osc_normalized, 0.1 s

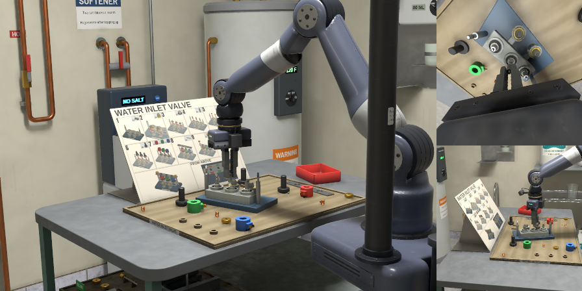R 512 201 102, 0 1 -100, 0 -100 -1, 10. Base. Camera -988 910 501, 90 -40 -19, -41 -91 -2

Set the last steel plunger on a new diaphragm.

[0.002, -0.004, -0.006, 0.000, 0.000, 0.000, 0.87, 0.000, 0.000, 0.000]
